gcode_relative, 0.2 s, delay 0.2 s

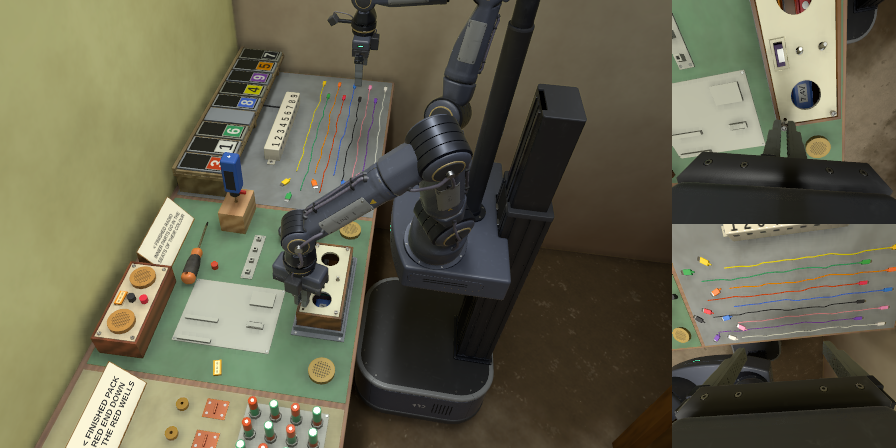R 323 -306 1093, 0 0 -100, 0 -100 0, 110. L 352 402 924, 0 0 -100, -97 24 0, 8. Base. Camera 177 1069 1890, 10 -68 -72, -99 -17 2

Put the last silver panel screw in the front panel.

T2 G91 G1 X-0.1 Y-0.1 Z-0.3 A0.0 B0.0 C0.0 S0.0
